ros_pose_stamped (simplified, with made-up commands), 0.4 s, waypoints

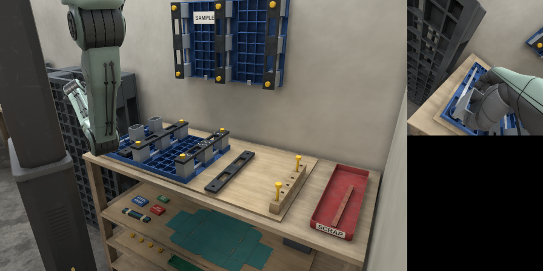R 186 549 930, 1 0 -100, 93 37 0, 58, tips 19 16 149, 31 93 150, 8 93 150, -13 50 70. Base. Camera -136 -790 1447, 51 76 -40, 83 -56 -3
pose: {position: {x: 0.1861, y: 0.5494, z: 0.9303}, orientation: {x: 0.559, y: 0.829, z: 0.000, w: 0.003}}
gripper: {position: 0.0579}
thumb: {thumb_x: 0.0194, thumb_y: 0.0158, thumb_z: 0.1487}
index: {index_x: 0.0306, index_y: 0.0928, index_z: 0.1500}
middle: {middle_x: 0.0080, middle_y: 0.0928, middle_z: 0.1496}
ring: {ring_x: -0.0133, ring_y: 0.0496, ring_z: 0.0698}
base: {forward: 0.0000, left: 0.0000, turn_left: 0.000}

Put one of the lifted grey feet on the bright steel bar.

pose: {position: {x: 0.1827, y: 0.5653, z: 0.9199}, orientation: {x: 0.559, y: 0.829, z: 0.003, w: 0.001}}
gripper: {position: 0.0431}
thumb: {thumb_x: 0.0225, thumb_y: 0.0525, thumb_z: 0.1408}
index: {index_x: 0.0297, index_y: 0.0755, index_z: 0.1469}
middle: {middle_x: 0.0080, middle_y: 0.0729, middle_z: 0.1446}
ring: {ring_x: -0.0134, ring_y: 0.0523, ring_z: 0.0672}
